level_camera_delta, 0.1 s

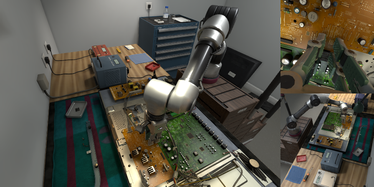R 68 533 347, 0 100 0, -40 0 92, 17. Camera 1430, 2 64 77, 100 -3 0

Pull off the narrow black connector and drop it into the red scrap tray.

R500500500500500500484
